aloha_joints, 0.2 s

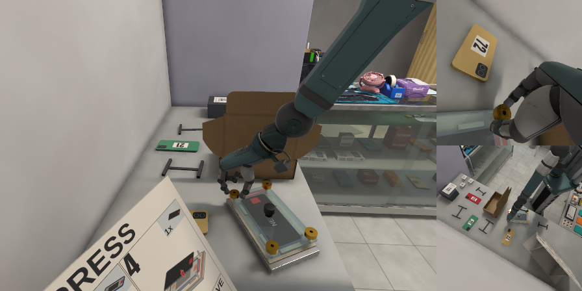R joints -24 46 106 -9 0, 584 255 52, 0 0 -100, 91 41 0, 15, tips 17 26 125, 15 67 125, 7 45 70. Torso joints 722. Base. Camera 291 636 452, 59 -64 -49, -73 -68 1
[-0.426, 0.797, 1.855, -0.158, -0.001, 0.15, 0.017, 0.026, 0.125, 0.015, 0.067, 0.125, 0.007, 0.045, 0.070, 0.722, 0.000, 0.000, 0.000]

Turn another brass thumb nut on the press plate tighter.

[-0.425, 0.797, 1.855, -0.158, -0.001, 0.15, 0.004, 0.028, 0.125, 0.026, 0.065, 0.125, 0.007, 0.045, 0.069, 0.722, 0.000, 0.000, 0.000]
